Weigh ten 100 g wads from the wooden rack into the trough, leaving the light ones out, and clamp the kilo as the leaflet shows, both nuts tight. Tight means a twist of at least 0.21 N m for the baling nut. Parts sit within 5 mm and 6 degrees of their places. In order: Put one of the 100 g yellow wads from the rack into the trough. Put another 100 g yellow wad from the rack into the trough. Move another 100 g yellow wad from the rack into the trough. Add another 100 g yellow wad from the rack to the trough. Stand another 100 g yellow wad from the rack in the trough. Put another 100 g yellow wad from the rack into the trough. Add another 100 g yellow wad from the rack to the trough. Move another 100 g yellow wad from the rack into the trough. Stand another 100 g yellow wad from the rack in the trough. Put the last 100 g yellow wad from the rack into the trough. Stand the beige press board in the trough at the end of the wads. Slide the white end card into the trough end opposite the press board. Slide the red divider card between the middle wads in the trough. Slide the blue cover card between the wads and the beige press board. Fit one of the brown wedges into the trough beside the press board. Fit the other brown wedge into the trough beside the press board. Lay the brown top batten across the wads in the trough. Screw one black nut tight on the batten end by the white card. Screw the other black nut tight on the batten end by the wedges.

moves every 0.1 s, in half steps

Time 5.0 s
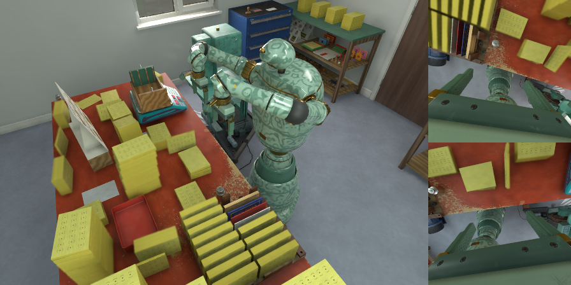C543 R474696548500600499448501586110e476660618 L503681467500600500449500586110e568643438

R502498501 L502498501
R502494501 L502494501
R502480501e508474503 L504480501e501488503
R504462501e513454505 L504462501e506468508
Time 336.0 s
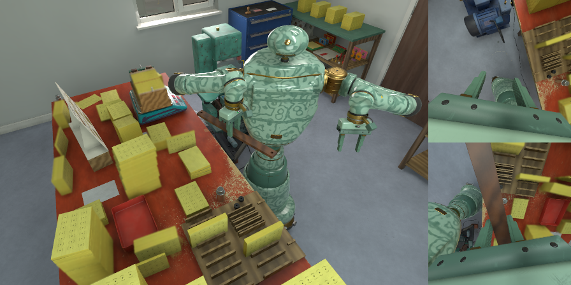C543 R513671445500600500431500428031e456639492 L626691435497597476401500511058e688664469

B485454441
B484452437
B483451435
B483449434
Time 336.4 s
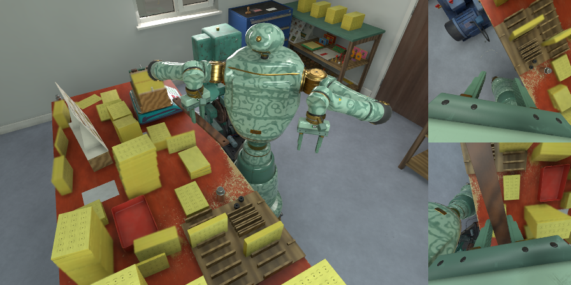C543 R477671467500600500419500442031e429639524 L587691437493597476404500529058e653664459

B483449434
B482449434
B483449434
B483450435
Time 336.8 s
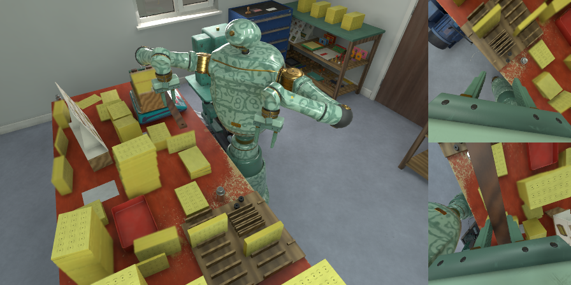C543 R439671504500600500408500461031e407639565 L539691450488597479413500549058e614664456

B483452437
B484454440
R504496501499500502500 B486455442
B487458446
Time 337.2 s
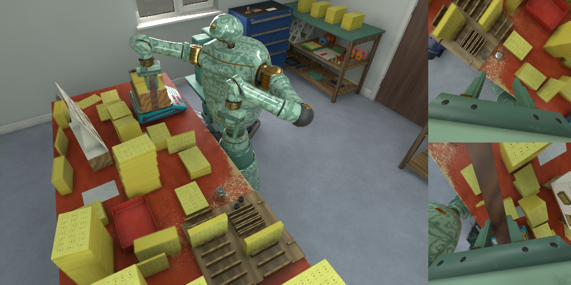C543 R415671539500600500402500479031e395639605 L504691468484597481424500564058e578664460

B487461450
B488465454
B490469459
B492472464
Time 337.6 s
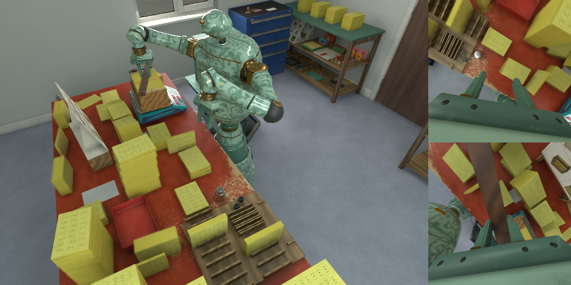C543 R401671569500600499400500493031e390639637 L479691486482597483433500575058e552664468

B493477470
R501500498 B495482477
B496486483
B497491489
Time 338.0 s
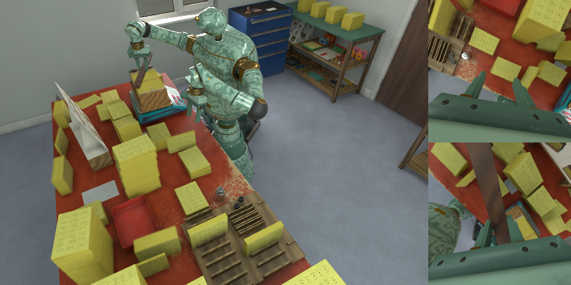C543 R396671585500600500400500500031e390639654 L468691496481597485439500579058e538664473

B499496495
hold
hold
hold
